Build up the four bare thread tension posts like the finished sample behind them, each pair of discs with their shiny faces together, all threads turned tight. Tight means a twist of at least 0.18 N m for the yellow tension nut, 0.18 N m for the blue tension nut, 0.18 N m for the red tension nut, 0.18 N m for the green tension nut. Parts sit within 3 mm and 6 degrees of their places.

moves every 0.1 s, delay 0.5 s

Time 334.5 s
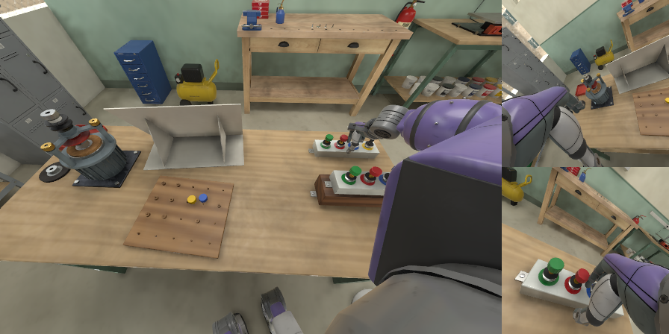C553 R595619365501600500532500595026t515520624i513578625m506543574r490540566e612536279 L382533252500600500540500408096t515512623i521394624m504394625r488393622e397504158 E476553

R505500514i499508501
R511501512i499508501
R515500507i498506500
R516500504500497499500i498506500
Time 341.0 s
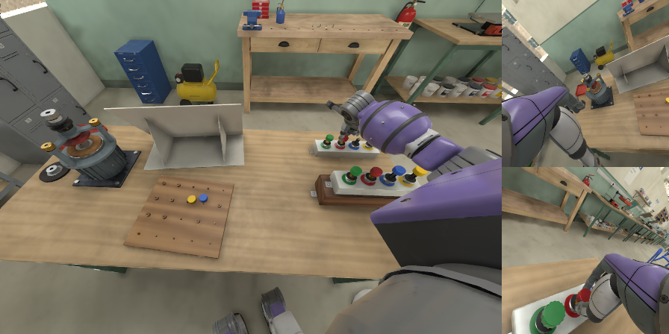C553 R594618376500600501582499558011t516529624i516566625m506545563r490542556e597562288 L382533252500600500540500408096t515512623i521394624m504394625r488393622e397504157 E476553

hold
hold
R500500499500500500500
hold
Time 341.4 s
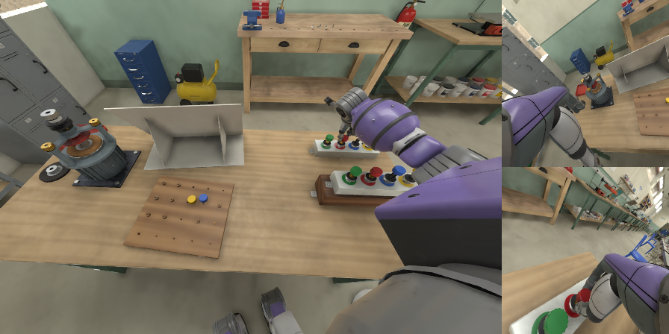C553 R594618376500600501591500542011t516529624i516565625m506545563r490542556e592564291 L382533252500600500540500408096t515512623i521394624m504394625r488393622e397504157 E476553

hold
hold
R500500500500500500500
hold
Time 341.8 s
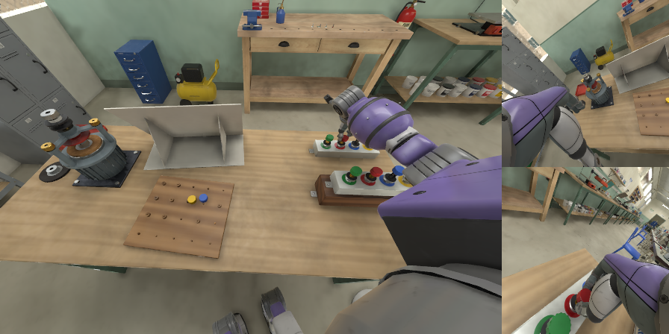C553 R594618376500600501594500534011t516529624i516565625m506545563r490542556e590565293 L382533252500600500540500408096t515512623i521394624m504394625r488393622e397504157 E476553

hold
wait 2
Rt502522492i504476491
Rt500499500i500499500
Ri499501500
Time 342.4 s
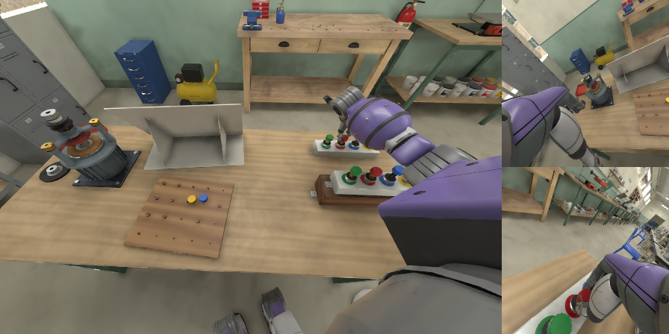C553 R594619376500600502594499534011t515529624i516565625m506544563r490542556e590565293 L382533252500600500540500408096t515512623i521394624m504394625r488393622e397504158 E476553

Rt500499500i499502500
Ri500502500
Rt500499500i500502500
Rt501492500i500508500m500499504r500499504
Rm500500506r500498506
Rt500495500i499504500m500500506r500498506
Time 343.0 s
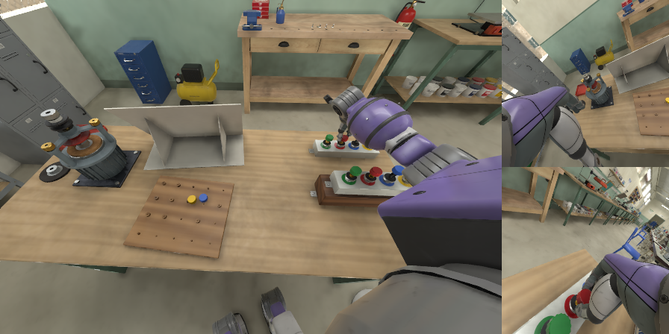C553 R594618376500600502594499534015t515526624i516567625m506544563r490542556e590565293 L382533252500600500540500408096t515512623i521394624m504394625r488393622e397504158 E476553

Rt500499500i499500500m500500506r500499505
R500500499499496500500m500499505r500500504
R501499498499489500500i500499500
R501499498499483500500t500501500m500500502
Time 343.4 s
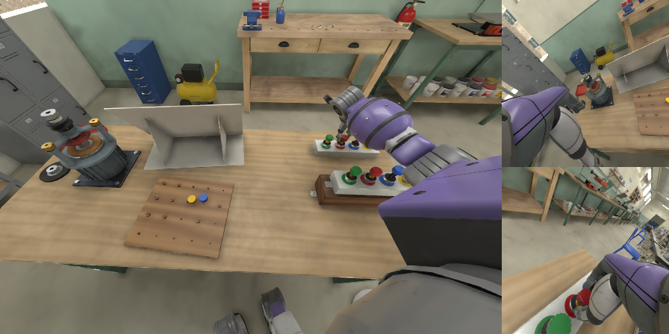C553 R594618376500600501594499534022t515522624i516573625m506544565r490542558e590565293 L382533252500600500540500408096t515512623i521394624m504394625r488393622e397504158 E476553

R500499499499481500500
R500500500500477500500
R500500500500471500500
R500500500500466500500
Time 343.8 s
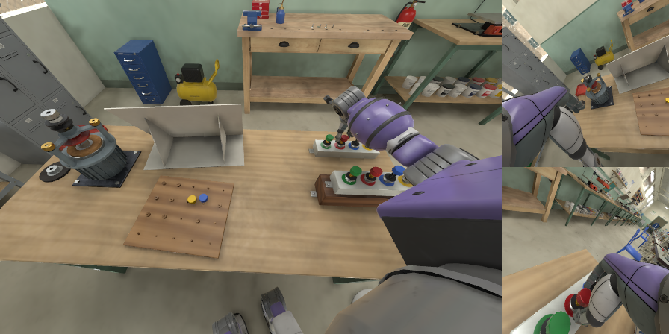C553 R594618376500600501592500539025t515519624i515575625m506543573r490540565e590565293 L382533252500600500540500408096t515512623i521394624m504394625r488393622e397504158 E476553

R500500500500464501500
R500500500500464501500
R500500500500464501500e514472494
R500500500500465501500
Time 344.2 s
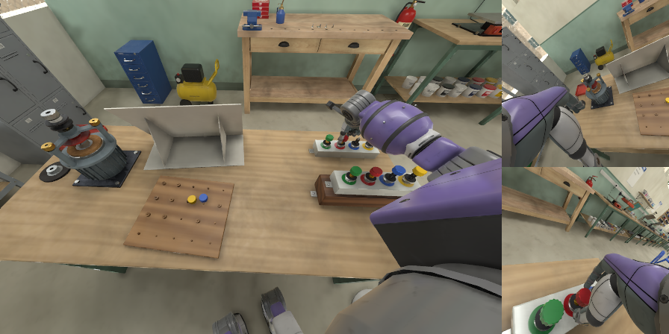C553 R594618375500600500575500566024t515519624i515574625m506543574r490540566e597562288 L382533252500600500540500408096t515512623i521394624m504394625r488393622e397504158 E476553

R501499500500467500500
R502500500500468500500
R502499501500469500500
R501500500500468500500
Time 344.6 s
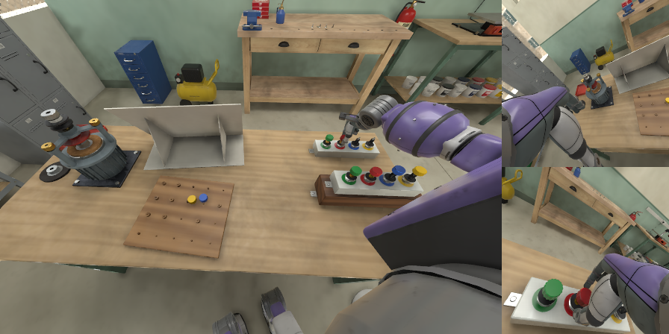C553 R593619375500600499531500595024t515520624i515574625m506543574r490540566e606552282 L382533252500600500540500408096t515512623i521394624m504394625r488393622e397504158 E476553

R500500500500466500500
R499500500500466500500
R498500500501476501500
hold
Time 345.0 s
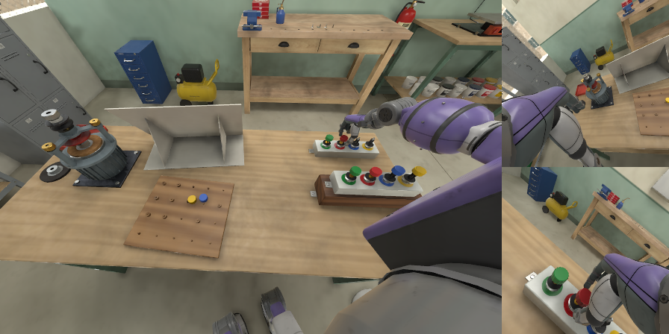C553 R594619376500600499483501599024t515520624i515574625m506543574r490540566e608546282 L382533252500600500540500408096t515512623i521394624m504394625r488393622e397504158 E476553

R500500499500498499500
hold
Rt500501500i500498500
R501501500500501500500t500504500i500495500
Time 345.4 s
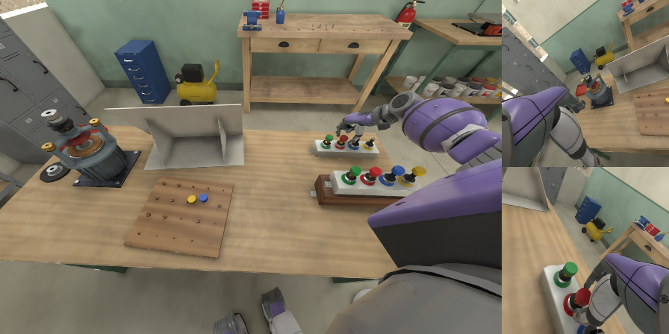C553 R594618376500600500440500580024t515520624i515574625m506543574r490540566e603554286 L382533252500600500540500408096t515512623i521394624m504394625r488393622e397504158 E476553

R500501500500502500500
R500500500500503500500t500504500i500495500
R500499500500503500500t500503500i500495500
R500500500500504500500t500503500i500495500
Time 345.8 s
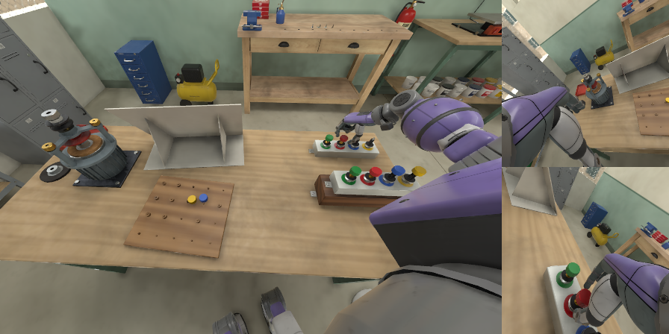C553 R594618375500600500437500578024t515520624i515574625m506543574r490540566e601555288 L382533252500600500540500408096t515512623i521394624m504394625r488393622e397504158 E476553

R500500500500505500500t500503500i500497500
R500500500500508500500t500503501i500500499
R500500500500511500500t500505499i501492498
R500500500500513500500t502523493i504474491m500500498r500500498
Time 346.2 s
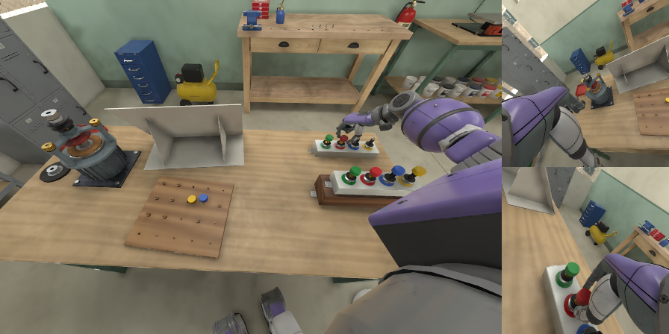C553 R594618375500600500440500580018t515524624i515569625m506543574r490540566e602555287 L382533252500600500540500408096t515512623i521394624m504394625r488393622e397504158 E476553

R500500500500513500500t505538483i507461481m500500497r500500497e508488496
R501500500500513500500t507543478i509457476m500500497
R501500500500514500500t508543478m500500497r500500497
R500500500500514500500i508457475m500500497r500500497
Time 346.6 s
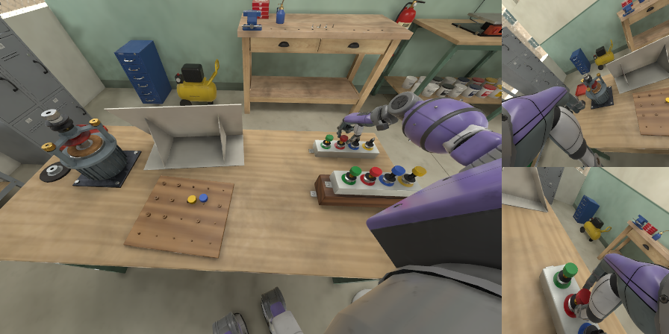C553 R594618375500600500448500585015t515526625i515567625m506543574r490540566e603553285 L382533252500600500540500408096t515512623i521394624m504394625r488393622e397504158 E476553

R500500500500514500500m500500497
R500500501500515500500i509456475m500500497r500501497
R500500501500515500500
R501499500500514500500t509542478m500500497r500501497
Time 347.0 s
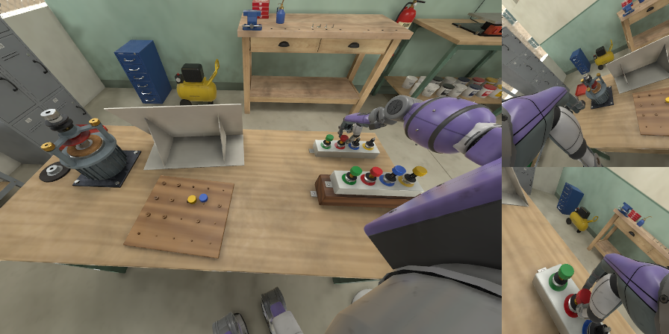C553 R594618375500600500465500594011t513528624i516565625m506544571r490540563e607549283 L382533252500600500540500408096t515512623i521394624m504394625r488393622e397504158 E476553

R501500500500512500500
R501500501500509500500
R501499500500506500500t510542478m500501498r500501499
R501499500500505500500
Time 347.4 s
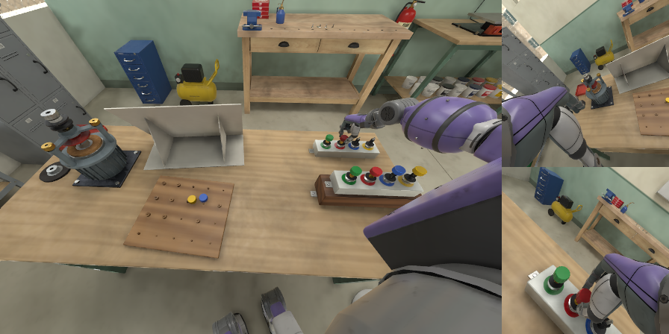C553 R594618375500600500486500599011t513529624i516565625m507544567r490541559e608545283 L382533252500600500540500408096t515512623i521394624m504394625r488393622e397504158 E476553

R501500501500505500500
R500500501500504501500
R500499500500504501500
R500500500500505500500
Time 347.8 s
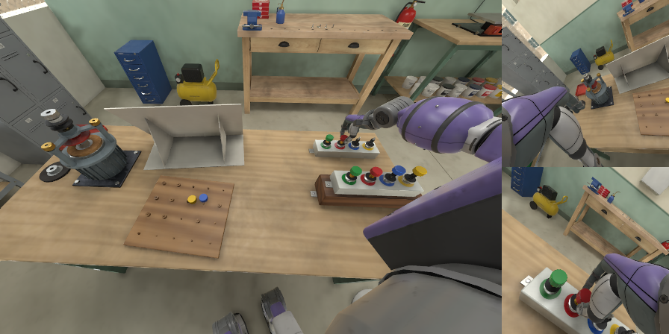C553 R594618375500600500501500600011t513529624i516566625m507544565r490542557e609544283 L382533252500600500540500408096t515512623i521394624m504394625r488393622e397504158 E476553

R500500501500505500500
R500499500500504500500
R501500500500504500500
R501500501500504500500
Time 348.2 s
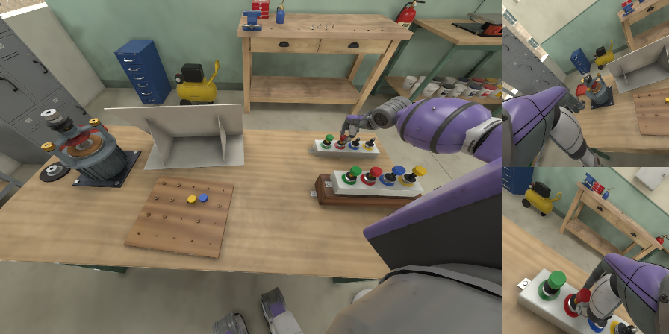C553 R594618375500600500507500600011t514529624i516566625m507545563r490543556e609544282 L382533252500600500540500408096t515512623i521394624m504394625r488393622e397504158 E476553

R500499500499505500500
R500500500499508500500
R500500500500510500500
R501499500500509500500t511542478i509457476r500501500
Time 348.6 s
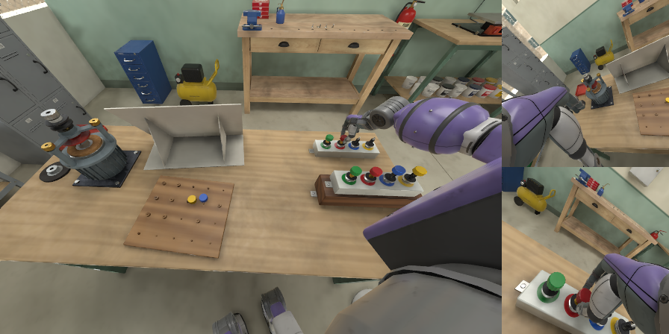C553 R594618375500600501513499599011t513529624i516566625m507545563r490543556e608545282 L382533252500600500540500408096t515512623i521394624m504394625r488393622e397504158 E476553

R501500500500506500500
R501500500500505500500
R500500500500505500500
R500500500500505500500
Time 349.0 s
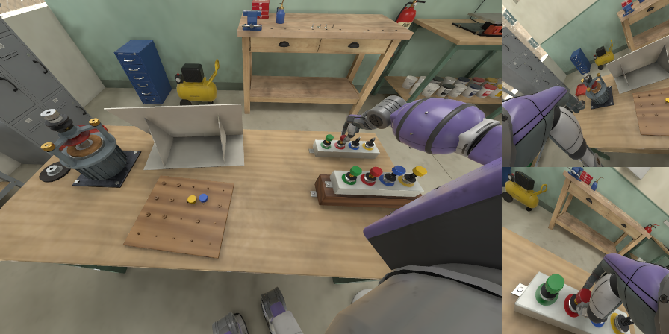C553 R594618375499600500521500598011t513529624i516566625m507545563r490543556e608546282 L382533252500600500540500408096t515512623i521394624m504394625r488393622e397504158 E476553

R500500500500504500500
R500500500500504500500
R500500500500500500500
hold
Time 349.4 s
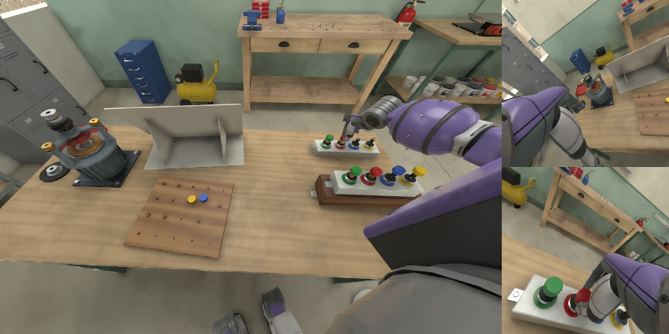C553 R594618375499600500530500595012t515529624i515566625m507545563r490544556e608547283 L382533252500600500540500408096t515512623i521394624m504394625r488393622e397504158 E476553

hold
hold
hold
hold
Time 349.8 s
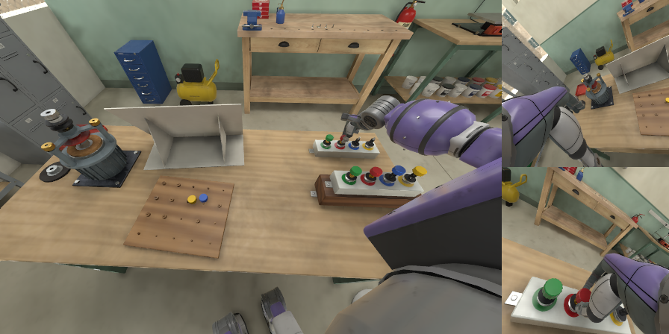C553 R594618375499600501534500594012t515529624i515566625m507545563r490544556e607548283 L382533252500600500540500408096t515512623i521394624m504394625r488393622e397504158 E476553

R500500500500502500500
R500500500500504500500
R500500500500505500500
R500500500500505500500
R500500500500506500500
R500500500500506500500
R500500500500504500500
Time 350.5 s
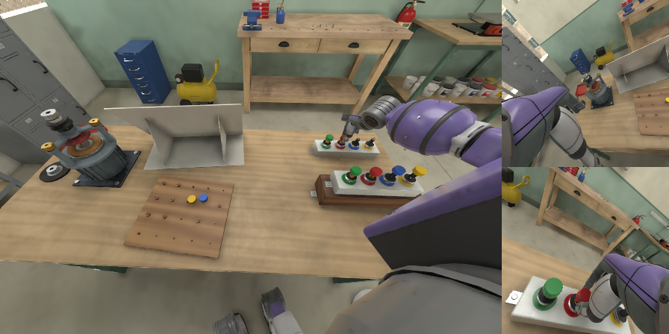C553 R594618375500600501533500594012t515529624i515566625m507545563r490544556e607548283 L382533252500600500540500408096t515512623i521394624m504394625r488393622e397504158 E476553

R500500500500503500500
hold
R501500500500502500500
R501500500500502500500
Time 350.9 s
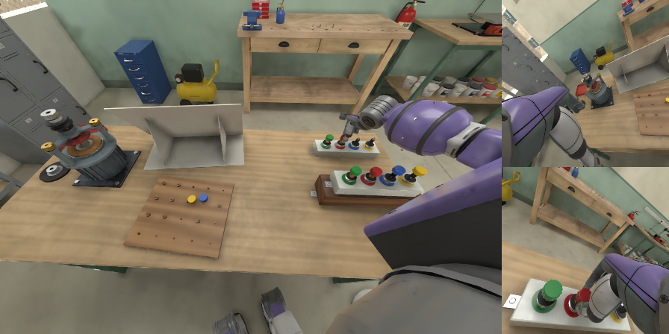C553 R594618375500600501540499592012t514529624i515566625m507545563r490544556e607550283 L382533252500600500540500408096t515512623i521394624m504394625r488393622e397504158 E476553

R501500500500503500500
hold
R500500500500502500500t511542477i509457477
R500500500500503500500
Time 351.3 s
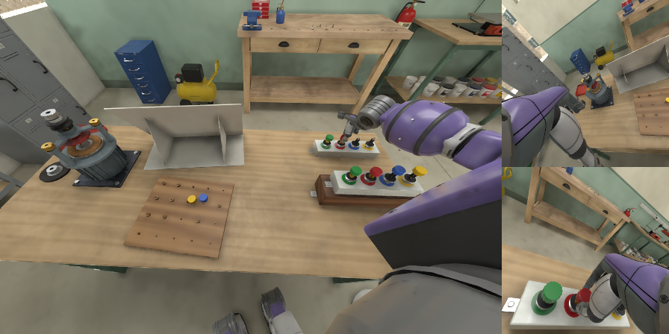C553 R594618375499600501543499590012t514529624i515566625m507545563r490544556e606550283 L382533252500600500540500408096t515512623i521394624m504394625r488393622e397504158 E476553

hold
R500500500500502500500
R500500500500502500500
R500500500500500500500
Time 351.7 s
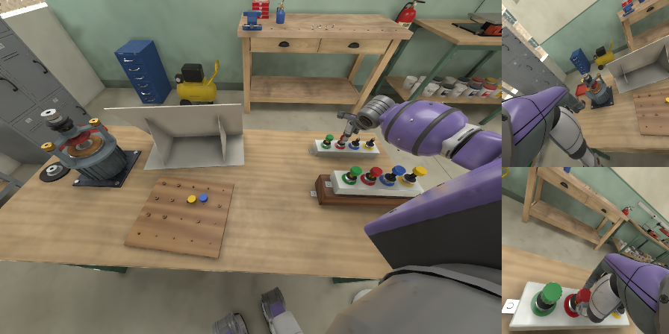C553 R594618375499600501545499589012t514529624i515566625m507545563r490544556e606551283 L382533252500600500540500408096t515512623i521394624m504394625r488393622e397504158 E476553

hold
hold
hold
hold
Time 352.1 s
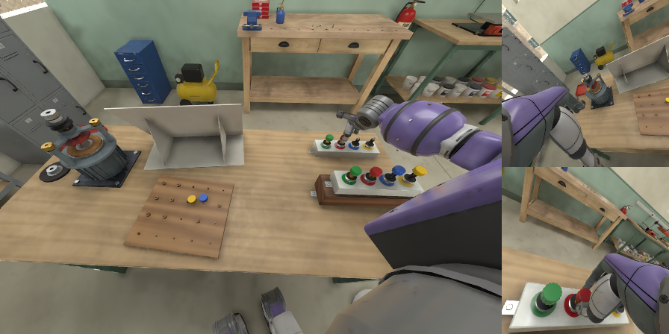C553 R594618375499600501547499588011t514529624i515566625m507545563r490544556e606551283 L382533252500600500540500408096t515512623i521394624m504394625r488393622e397504158 E476553

Rt507527489i504471489
Rt501505499i500495499
Rt499499500i497501500
Rt499499500i493502500
Rt500499500i498502500
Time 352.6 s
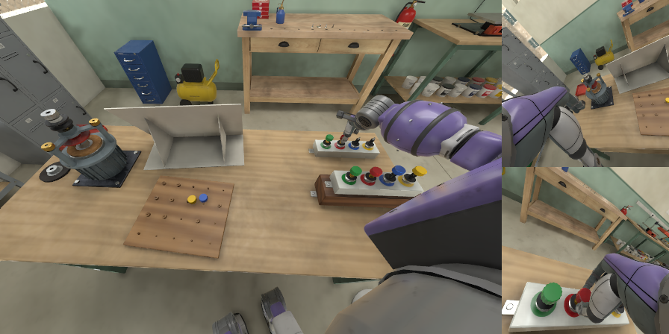C553 R594618375500600501547499588011t515529624i515566625m507545563r490544556e606551283 L382533252500600500540500408096t515512623i521394624m504394625r488393622e397504158 E476553

Rt501499499i499502499
Rt502492500i499507499m500499503r500499503
Rt501491500i499509499m500500506r500498506
Rt500494500i499506500m500500506r500497507
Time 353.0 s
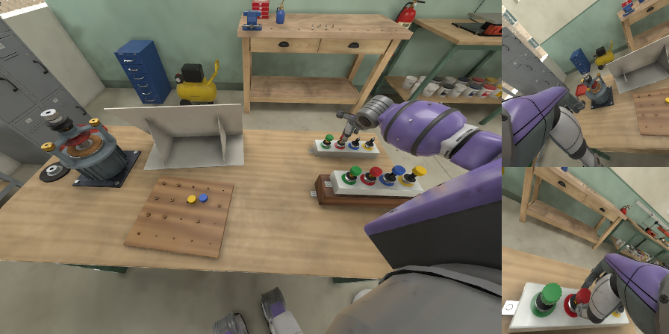C553 R594618375499600501547499588015t514527624i517568626m507545563r490544556e606551283 L382533252500600500540500408096t515512623i521394624m504394625r488393622e397504158 E476553

Rt500498500i499500500m500500506r500498506
R500497500m500499505
R500491500t500500501r500500502
R499484500m500500502
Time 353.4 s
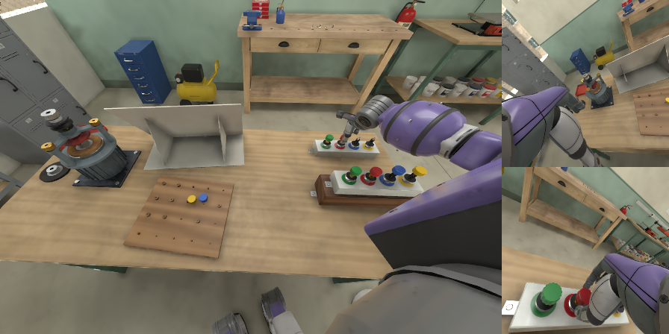C553 R594618375500600501547499588022t515522624i516573625m507544565r490543558e606551283 L382533252500600500540500408096t515512623i521394624m504394625r488393622e397504158 E476553

R495478499r500500501
R488479498
R477486496500499500500
R465495493500497500500
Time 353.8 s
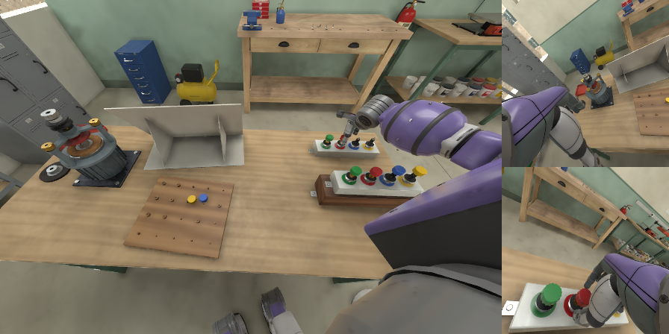C553 R594617375499600501547499588026t515518624i515575625m507543573r490540565e606551283 L382533252500600500540500408096t515512623i521394624m504394625r488393622e397504158 E476553

R454499490500494500500
R448501487499490500500
R446501485499485500500
R447502484500482500500
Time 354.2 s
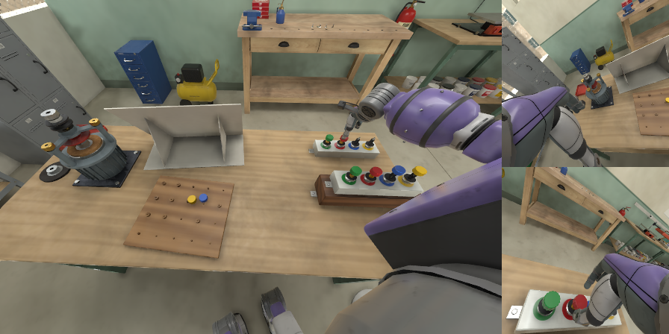C553 R590609375500600501547499588026t515518625i515575625m507544574r490540566e607546283 L382533252500600500540500408096t515512623i521394624m504394625r488393622e397504158 E476553

R447502483500481500500
R448504481499482501500
R447504479500481501500e490512505
R448505478500481500500
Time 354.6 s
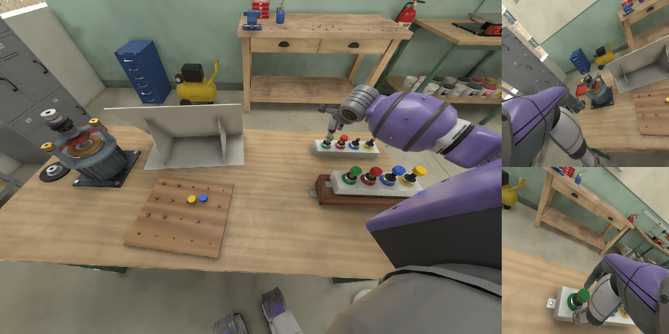C553 R570609370500600501537499593026t515518625i515575625m507544574r490540566e605551285 L382533252500600500540500408096t515512623i521394624m504394625r488393622e397504158 E476553

R449504477500481500500
R450505476499481500500
R451505476499481500500
R450506475500481501500
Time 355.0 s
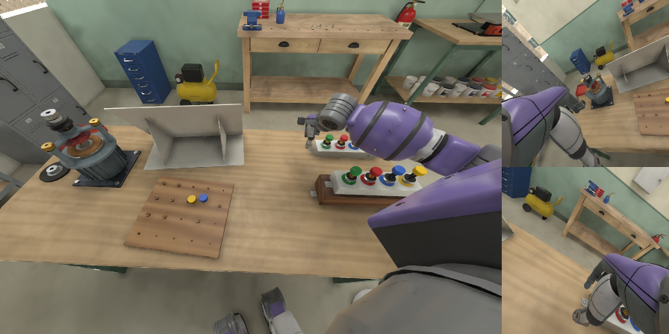C553 R548610363500600500511500599026t515518625i515575625m507544574r490540566e601557286 L382533252500600500540500408096t515512623i521394624m504394625r488393622e397504158 E476553

R450506474500481501500
R451506475500482500500
R450505474500481500500e474515509
R452505475499482500500e474513509
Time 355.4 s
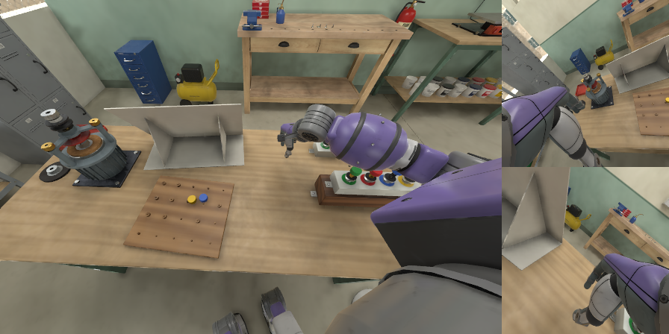C553 R526612353500600500482500598026t515518625i515575625m507544574r490540566e596564288 L382533252500600500540500408096t515512623i521394624m504394625r488393622e397504158 E476553

R451506475499481500500e471514509
R451506475500481500500e469514508
R450505474500482501500e467513507
R451505475500484501500
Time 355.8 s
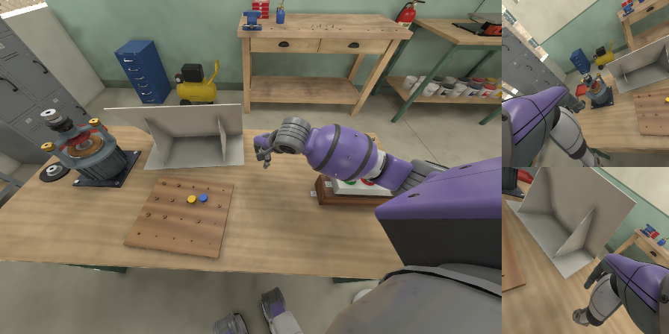C553 R504614343500600501456500590026t515518625i515575625m507544574r490540566e586572291 L382533252500600500540500408096t515512623i521394624m504394625r488393622e397504158 E476553

R450506474500488500500
R453508476500493500500
R458511478500496500500
R467514483
